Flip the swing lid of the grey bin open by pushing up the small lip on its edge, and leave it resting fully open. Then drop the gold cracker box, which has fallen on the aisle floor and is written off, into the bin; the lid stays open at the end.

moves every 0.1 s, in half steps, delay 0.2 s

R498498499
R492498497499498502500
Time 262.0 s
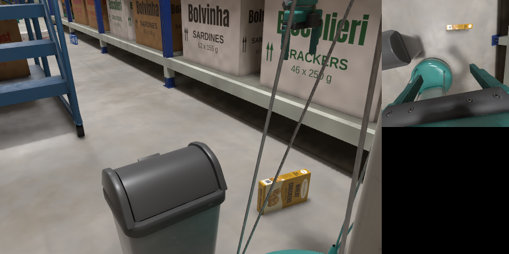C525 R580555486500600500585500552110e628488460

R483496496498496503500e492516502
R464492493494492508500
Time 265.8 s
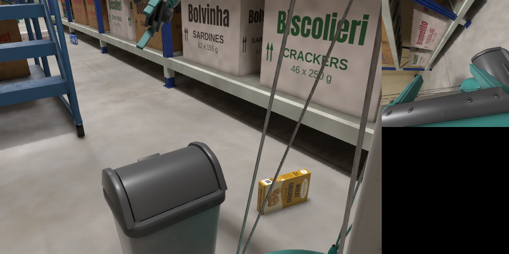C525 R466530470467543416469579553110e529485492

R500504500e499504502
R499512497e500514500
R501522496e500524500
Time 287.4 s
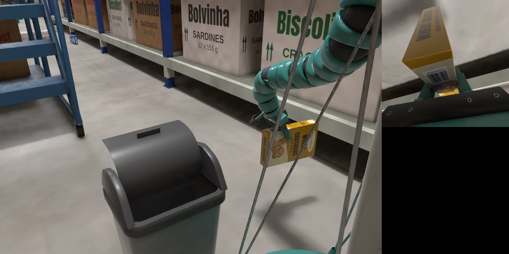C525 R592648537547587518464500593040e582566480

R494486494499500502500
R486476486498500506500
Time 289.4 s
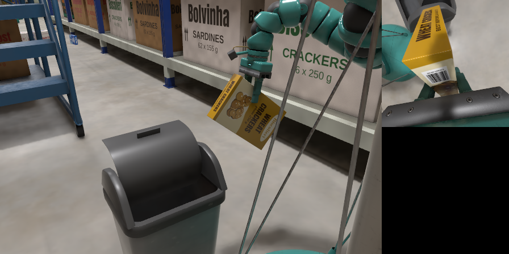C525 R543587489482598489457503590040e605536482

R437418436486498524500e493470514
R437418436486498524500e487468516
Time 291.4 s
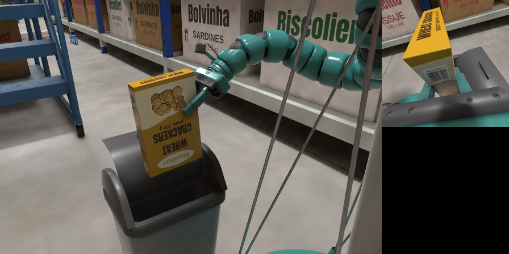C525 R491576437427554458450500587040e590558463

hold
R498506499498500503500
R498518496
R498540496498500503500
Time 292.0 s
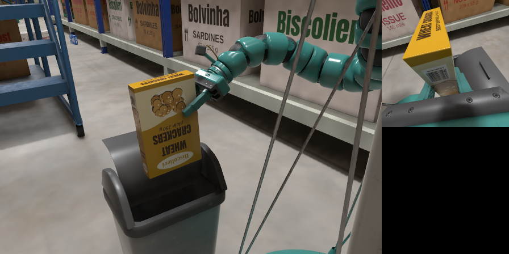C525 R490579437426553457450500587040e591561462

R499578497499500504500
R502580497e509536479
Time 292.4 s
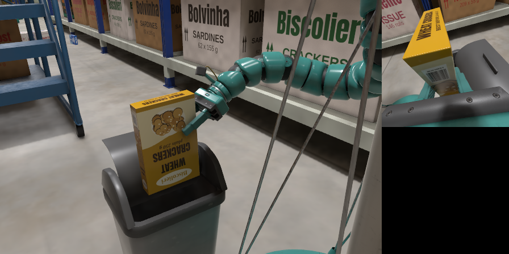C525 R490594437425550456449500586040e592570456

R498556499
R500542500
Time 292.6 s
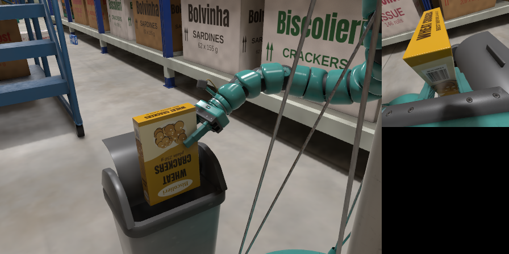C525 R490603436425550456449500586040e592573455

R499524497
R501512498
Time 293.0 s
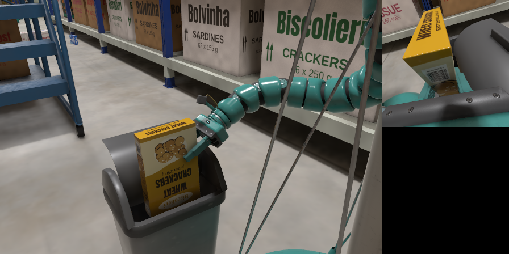C525 R490611437426550456449500586040e592576453

hold
R499498497500500500526
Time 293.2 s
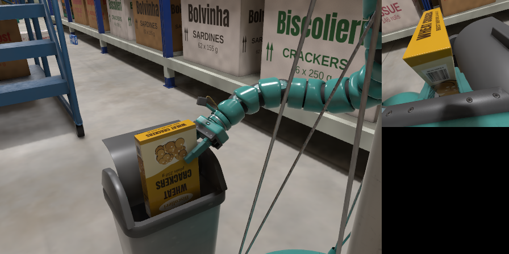C525 R490611437426551456449500586040e592576453

hold
hold
R500498500
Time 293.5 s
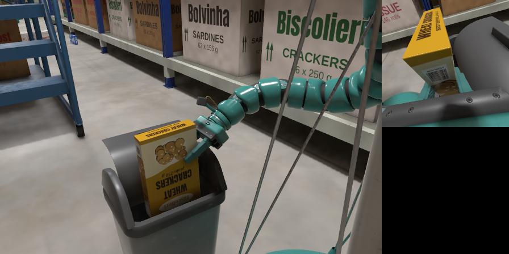C525 R490611436426551457449500586040e592576453

hold
hold
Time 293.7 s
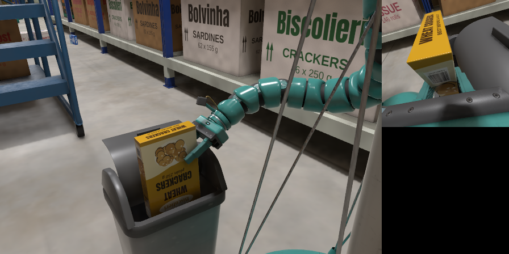C525 R490611436426551456449500586065e592576453

R501496498
R503488499
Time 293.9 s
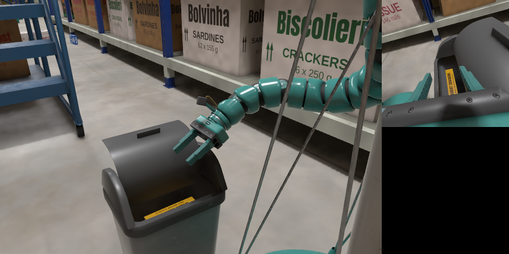C525 R490611437426551456449500586066e592576453

R506474502500500500540
R510456507500500500540e513476516
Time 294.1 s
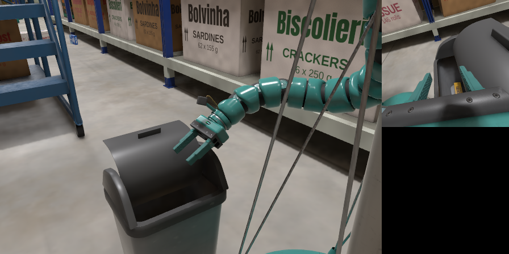C525 R490610437426551456450500586066e592575453

R515440510500500500540e519466522
R523432513500500500540
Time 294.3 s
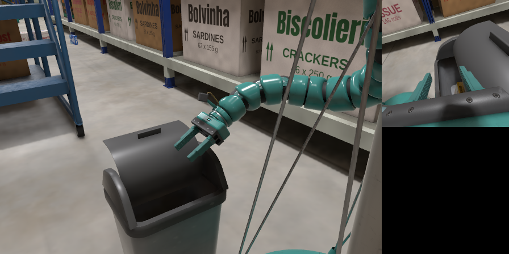C525 R491606437426551456450500586066e593573454

R529430517500500500539
R531428518
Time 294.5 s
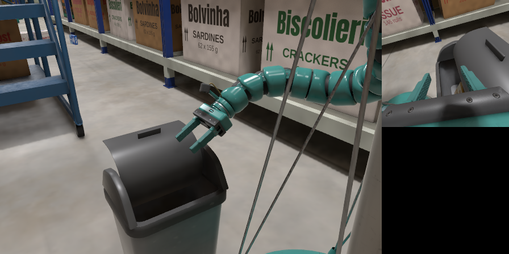C525 R494599439426551457450500586092e596569457

R531438518
R521454512
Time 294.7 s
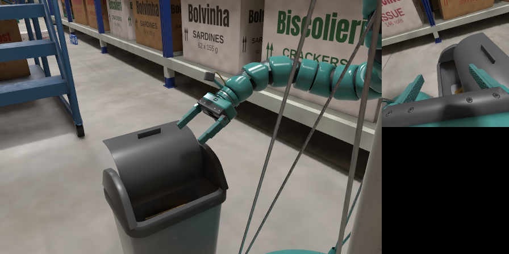C525 R497591441426551457450500587106e599566458

R512472508e512486508
Re506492506
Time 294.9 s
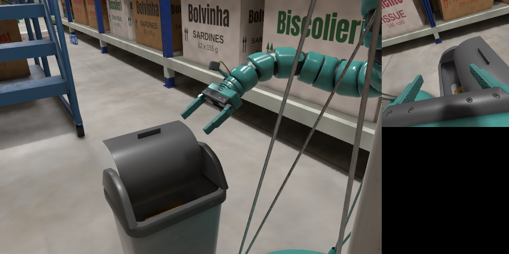C525 R500586442426551457450500587110e601563459

hold
R499498497
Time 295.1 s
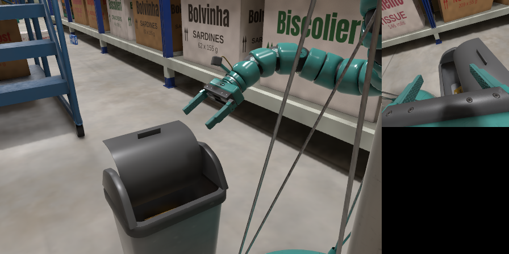C525 R501585443426551457450500587110e602562460

hold
hold
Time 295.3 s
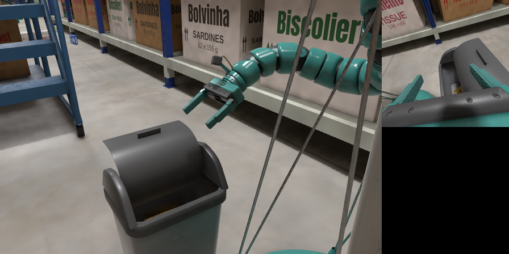C525 R500585443426551457450500586110e602562460

hold
hold
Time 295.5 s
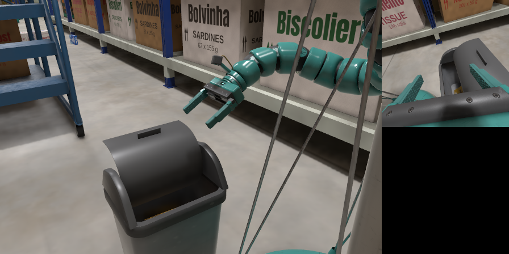C525 R501585443426551457450500586110e602562460

hold
R499500497
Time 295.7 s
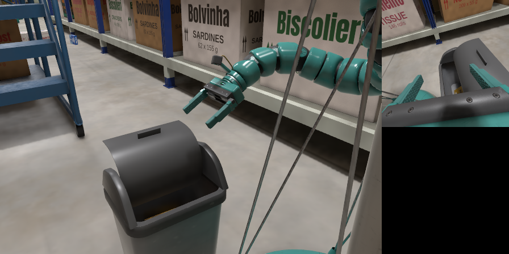C525 R501585443426551456450500586110e602562460

hold
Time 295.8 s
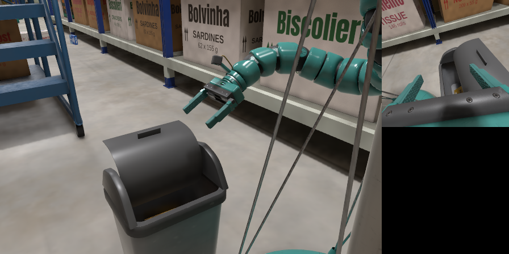C525 R501585443426551456450500586110e602562460

hold
R498500499
done
